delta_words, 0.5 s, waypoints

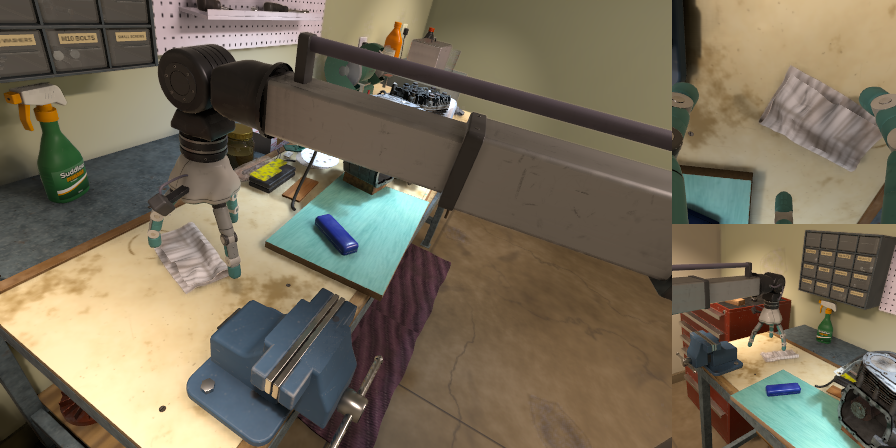R -139 375 440, 0 100 0, -68 0 73, 139, tips 0 -83 147, 65 37 148, -65 37 148. Camera 456, 10 57 81, 98 -18 0

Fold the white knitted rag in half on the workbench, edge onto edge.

R up 28 tipaway 0 open 3t500500500i506503499m494504499
